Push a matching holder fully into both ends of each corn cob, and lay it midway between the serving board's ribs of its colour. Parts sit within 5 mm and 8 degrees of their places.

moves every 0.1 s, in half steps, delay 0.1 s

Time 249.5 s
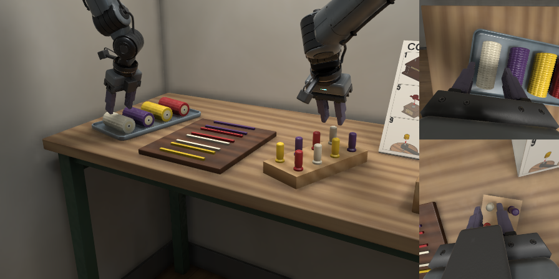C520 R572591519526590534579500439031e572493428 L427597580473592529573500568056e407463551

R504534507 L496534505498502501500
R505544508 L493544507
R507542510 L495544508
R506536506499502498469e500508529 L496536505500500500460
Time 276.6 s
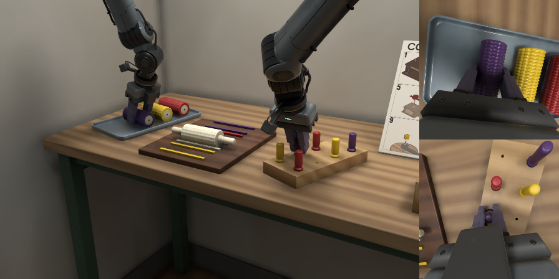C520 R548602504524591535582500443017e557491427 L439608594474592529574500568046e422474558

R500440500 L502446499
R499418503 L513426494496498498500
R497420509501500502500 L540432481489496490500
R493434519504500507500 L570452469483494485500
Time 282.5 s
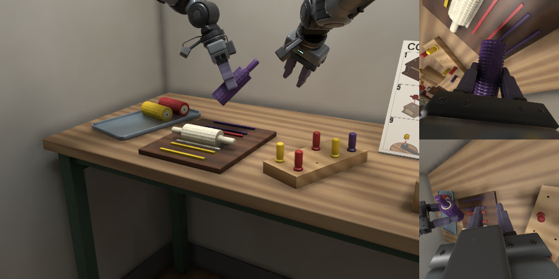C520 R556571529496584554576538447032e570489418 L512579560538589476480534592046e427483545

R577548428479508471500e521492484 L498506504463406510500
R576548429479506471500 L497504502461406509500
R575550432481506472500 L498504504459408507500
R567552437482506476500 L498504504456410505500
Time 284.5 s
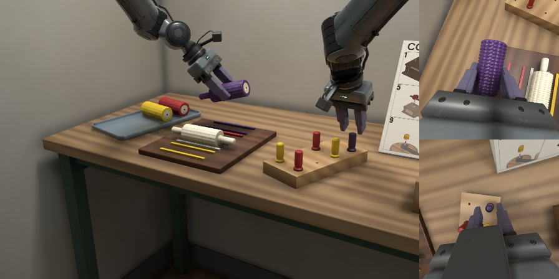C520 R581596507527590533577500436032e573490420 L511583562566575490457527414046e439491513

R504544509
R503538505498500501469
R504524502
R501510502
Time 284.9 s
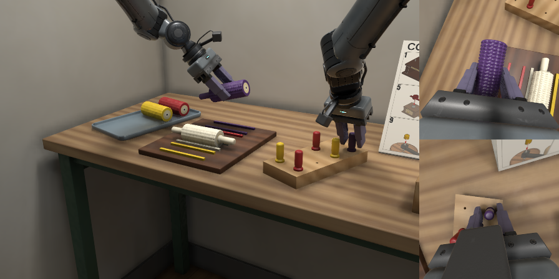C520 R581603508527591532577499436032e572492426 L511582563566575490457527414046e439491513

R500504500
hold
hold
hold
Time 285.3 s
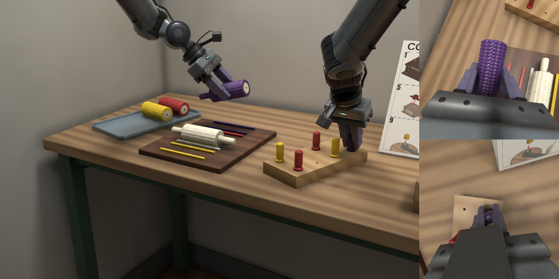C520 R581603508527591532577499436016e572492426 L511582563566575490457527414046e439491513

R500500500
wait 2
R500488500
R500470500
R500442500e516486466
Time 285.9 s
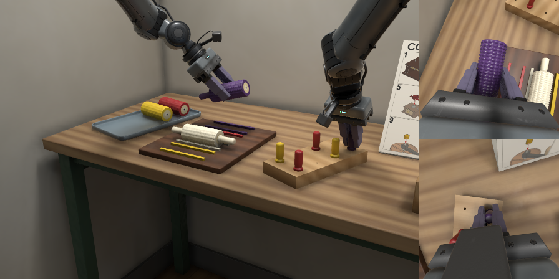C520 R581600508527591532577499436016e572491424 L510582563566575490457527414046e438491513

R499420503e520480458
R497424502503500501500
R491442508506498506500
R477466520510498515500
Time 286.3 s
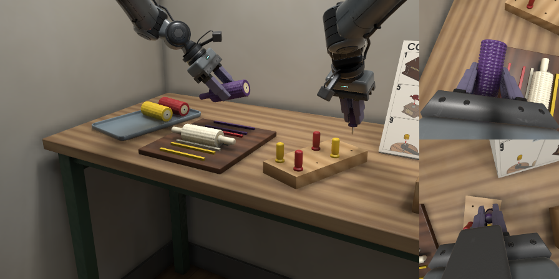C520 R580584509525591534578502437016e576487416 L510582562566575490457527414046e439490513

R467484531515500523500
R457492537519500528500
R454492539520498530500
R454492539519498533500
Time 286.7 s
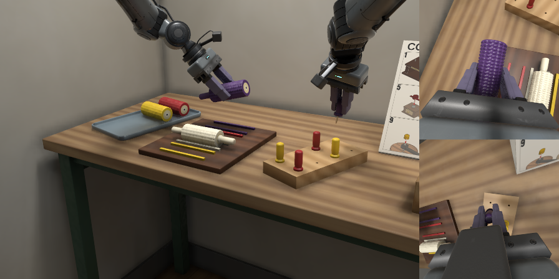C520 R572581517507589546575526439016e575487414 L511582562566575490457527414046e439490513

R456492538519498533500
R457492540521498532500
R457492540521498532500
R456490538521500532500
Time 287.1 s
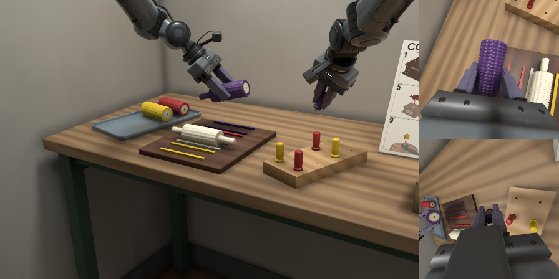C520 R561579527483578560564555447016e574488417 L511582562566575490457527414046e439490513

R457488540521500532500
R456490538520498530500
R459488539520498530500
R459488539521498532500
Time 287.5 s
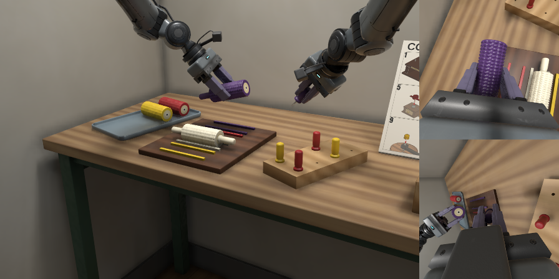C520 R551577535465562571549576458016e573491423 L511582562566575490457527414046e439490513

R459488539521498532500
R457486537520498530500
R457488537520498530500
R457490537520498530500
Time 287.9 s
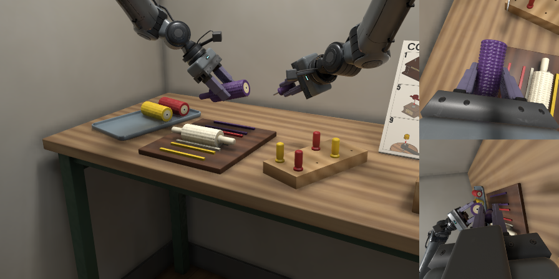C520 R541574544452540578529591471016e573494433 L511583562566575490457527414046e439490513

R457490537517500527500
R460496531510500520500
R466502525507498510500
R477502515
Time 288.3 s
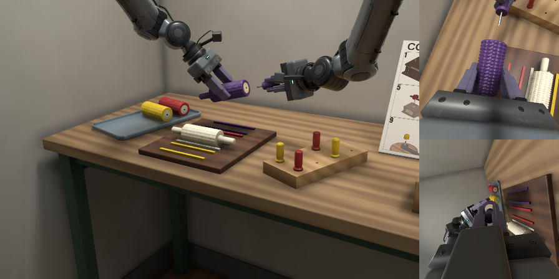C520 R533574550447527581517596479016e571496444 L510582563566575490457527414046e439490513

R488502508500500500500
hold
R500502500
hold
hold
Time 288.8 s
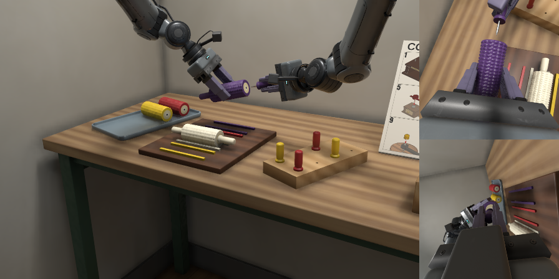C520 R532574551447527581517596479016e570496445 L511582562566575490457527414046e439490513

R499500503
R497500507
R489502509
R483506511
R480506513 L502498499
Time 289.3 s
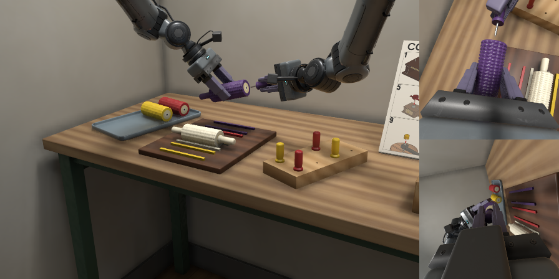C520 R531574552447527581517596479016e569497448 L511582563566575490457527414046e439490513

R478506514 L503498498
R478506514 L507496496499500498500
R477506513 L510494493498500497500
R474508515 L515494490497502492500
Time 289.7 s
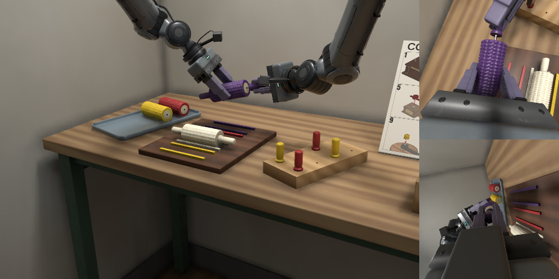C520 R526576555447527581517596479016e568497452 L511582563565575491457527414046e439490512

R470508512 L522492486
R470506512 L523490485496502491500
R475504509 L522490486
hold
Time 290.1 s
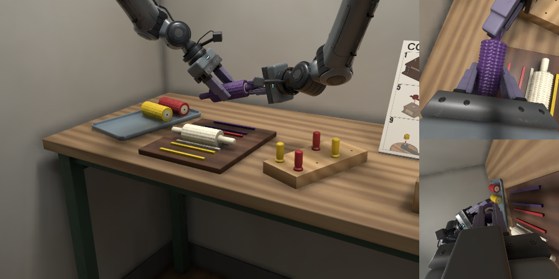C520 R524577556448527581517596479016e566497454 L510583562566575491457527414047e439490512

hold
hold
R481502508 L521492489496502491500
R486502504 L516494492498502494500
R494500502 L507496496498500497500
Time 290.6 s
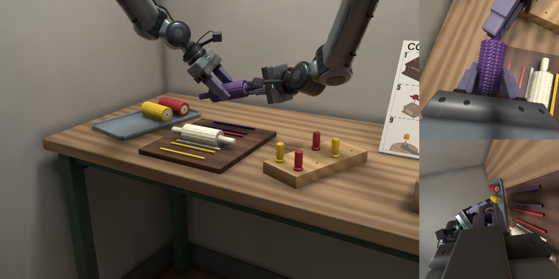C520 R524577556448527581518596479016e566497454 L510583562566575491457527414046e439490512

R500498500500500500515 L500498500500498500500
R502498499
R502500499 L498500501
hold
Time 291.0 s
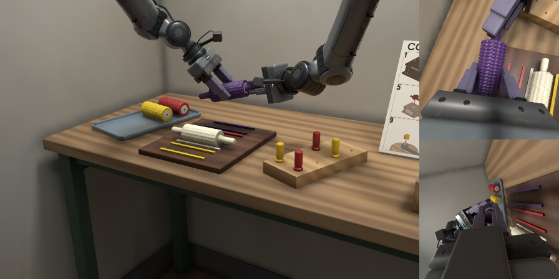C520 R525577556448527581518596479016e566497453 L511582562566575491457527414046e439490512

hold
hold
hold
hold
R513496494
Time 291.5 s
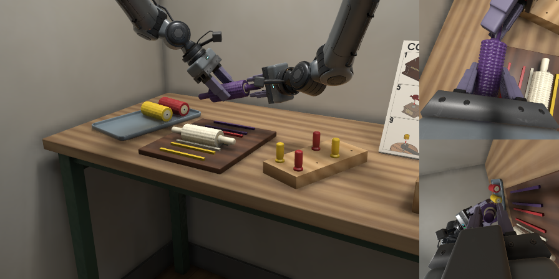C520 R525577556448527581517596479031e567497453 L510583562566575491458527414046e439490512

R526492485
R540488474
R546486468499500498500 L500500500
R531494468495500492500 L499502503499502506500
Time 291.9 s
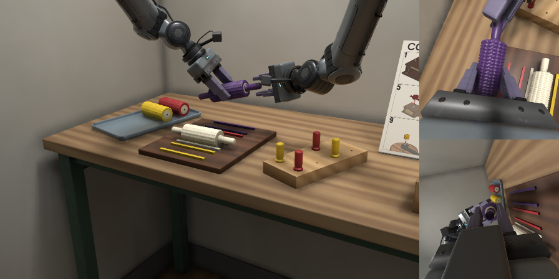C520 R531574552448528581518596479031e570496445 L510583562566575491458527414046e439490512

R511504466492500484500e504492447 L501506504497504514500
R500510460487498477500 L498512508495506522500
R499514451483498470500 L498518508492510529500
R497514447482500469500 L498522508490510533500
